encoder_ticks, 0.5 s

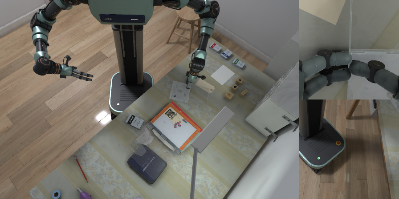R joints -11 48 115 -86 99 150, 293 -239 205, -31 67 -68, 64 67 37, 126, tips 0 -91 135, 12 90 136, -12 90 136. L joints -39 52 109 -134 63 -1, 240 419 2, 0 -6 -100, 96 -27 2, 0, tips 0 9 129, 12 -5 131, -12 -5 131. Torso joints 779. Camera 1002 114 1242, -46 3 -89, 0 100 3
1921,2590,3360,1074,3172,3751,126,0,-91,135,12,90,136,-12,90,136,1608,2635,3283,528,2763,2033,0,0,9,129,12,-5,131,-12,-5,131,779

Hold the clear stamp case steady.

2013,2347,3093,942,3205,3751,126,0,-91,135,12,90,136,-12,90,136,1577,2519,3368,439,2816,2190,0,0,4,126,12,0,128,-12,-1,129,779
